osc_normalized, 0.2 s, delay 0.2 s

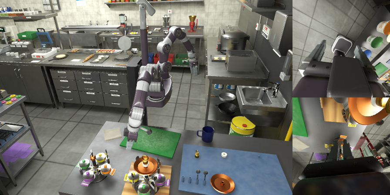R -2 -692 229, -26 -10 -96, 33 -94 1, 16. L 317 387 234, 19 -10 -98, 32 -93 16, 94. Base. Camera 338 -1511 1041, -23 84 -50, 97 23 -5

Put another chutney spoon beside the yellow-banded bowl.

[0.002, -0.002, -0.001, 0.000, 0.000, 0.000, 0.67, 0.002, -0.002, 0.000, 0.000, 0.000, 0.000, -1.00, 0.353, 0.003, 0.002]
